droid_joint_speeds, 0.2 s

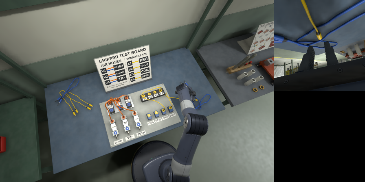R joints 28 51 69 -48 64 -74, 484 -393 65, -24 -63 -74, 94 -35 -1, 25. Torso joints 438. Base. Camera 298 201 1086, 35 -16 -92, -34 -94 3

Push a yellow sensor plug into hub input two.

[0.04, 0.05, 0.00, -0.03, -0.04, 0.01, 0.77, 0.000, 0.000, 0.000, 0.00]
